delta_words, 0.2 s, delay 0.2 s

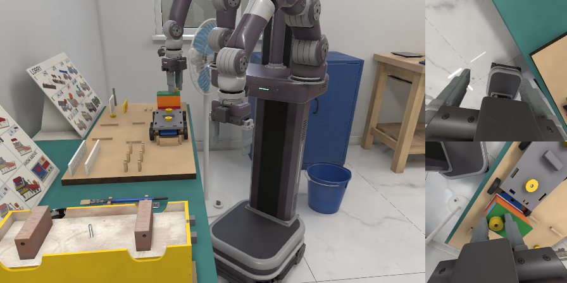R -148 322 1287, 0 100 0, -60 0 -80, 33. L 50 359 808, 0 100 0, -78 0 62, 94. Base. Camera 483, 0 40 92, 100 -1 0

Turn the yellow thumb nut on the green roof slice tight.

R right 0 ccw 47 close 17 L right 0 B500500500
